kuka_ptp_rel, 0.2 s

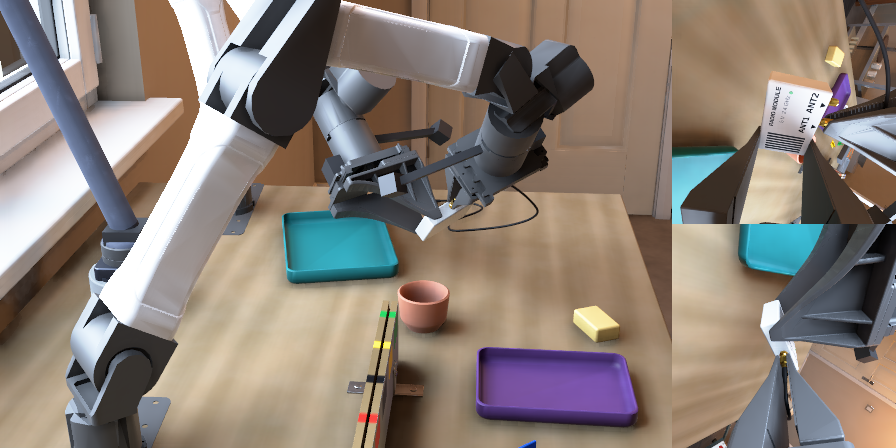R joints 36 36 71 45 50 12, 382 77 105, -9 73 -68, -52 54 66, 7. L joints 37 -16 150 -1 78 -109, 350 91 73, 45 -60 -66, 29 -61 74, 44. Camera 344 -998 538, -9 91 -40, 100 9 -3

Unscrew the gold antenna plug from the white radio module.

R: PTP_REL {A1 0.00, A2 0.00, A3 -0.11, A4 0.19, A5 -5.34, A6 -22.61}
R: GRIP(0.0)
L: PTP_REL {A1 0.00, A2 0.00, A3 0.00, A4 -0.03, A5 -0.14, A6 0.00}
L: GRIP(34.1)
